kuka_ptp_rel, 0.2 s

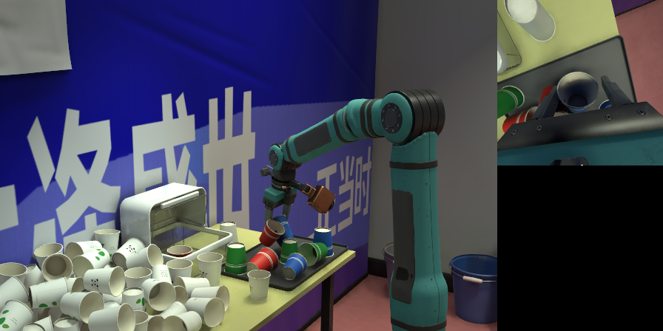R joints 36 1 114 -1 51 160, 570 -369 825, 18 -15 -97, -27 -96 10, 77. Camera -174 1451 1462, 41 -88 -23, -91 -42 0

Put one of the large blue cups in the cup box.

PTP_REL {A1 0.29, A2 -0.43, A3 0.73, A4 1.09, A5 -1.43, A6 -0.33}
